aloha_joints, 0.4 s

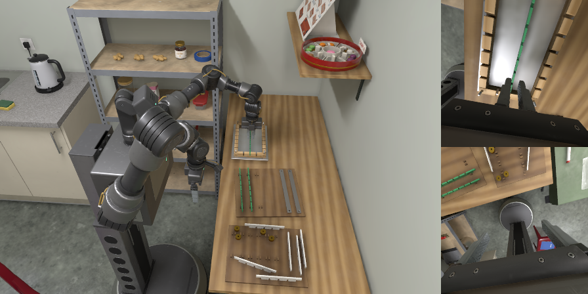R joints 154 2 -115 134 -29 32 -134, 289 -40 332, 0 0 -100, 0 -100 0, 110. L joints 102 67 -119 85 -73 6 21, 469 576 99, 0 0 -100, 100 5 0, 15. Torso joints 741. Base. Camera 482 -855 1268, -10 75 -66, 99 12 -1
[1.787, 1.167, -2.079, 1.478, -1.270, 0.110, 0.361, 0.14, 2.690, 0.031, -2.011, 2.345, -0.501, 0.561, -2.339, 1.00, 0.741, 0.000, 0.000, 0.000]

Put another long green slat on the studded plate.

[1.740, 1.067, -2.012, 1.737, -1.272, 0.031, 0.737, 0.14, 2.680, 0.024, -2.015, 2.351, -0.500, 0.542, -2.337, 1.00, 0.746, 0.000, 0.000, 0.000]
